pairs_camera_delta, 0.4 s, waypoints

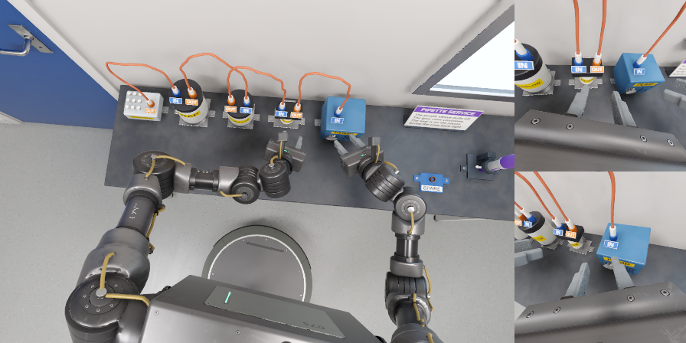R 268 -91 1032, -30 -59 75, 92 -39 6, 40. L 104 -101 1033, 28 -59 76, 93 35 -7, 40. Base. Camera 1186, 0 -17 -99

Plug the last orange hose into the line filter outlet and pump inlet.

done
